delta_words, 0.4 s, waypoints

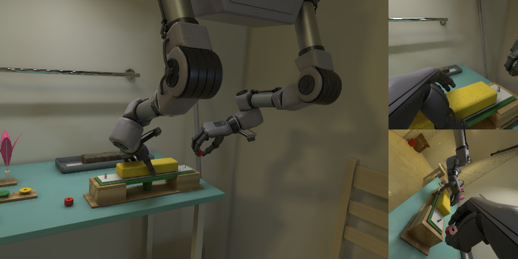R 44 307 1111, -47 87 16, -82 -37 -43, 18, tips 15 31 124, 22 64 125, 5 63 125, -12 43 56, -28 40 50. L -130 334 1005, 39 83 39, 47 19 -86, 74, tips 15 -2 124, 25 -91 125, 5 -91 125, -15 -92 121, -37 -91 108. Base. Camera 431, 1 20 98, 100 -7 0

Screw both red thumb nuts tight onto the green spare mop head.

R right 0 close 15t502517494i499490497m500492497r500500500l500500500 L left 16 up 48 away 8 close 1t500500500i500500500m500500500r500500500l500500500 B500500500
